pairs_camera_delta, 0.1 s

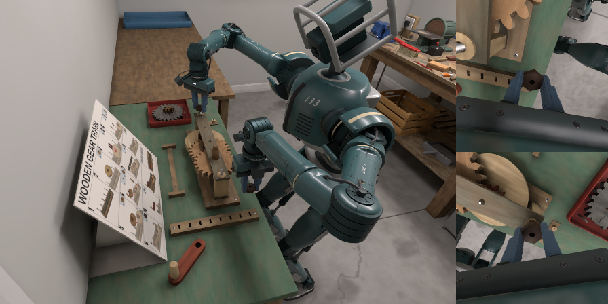R -107 -171 1079, -3 77 63, -82 -39 43, 29. L 67 106 848, -4 77 63, 96 -15 25, 29. Base. Camera 694, 4 -77 -63

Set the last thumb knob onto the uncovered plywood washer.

R: position x=+0 y=+0 z=+0 grip=-11 | L: position x=-11 y=-17 z=-12 rotation rx=+1.2 ry=-19.5 rz=-15.7 grip=-11 | base forward=+0 left=+0 turn_left=+0.0
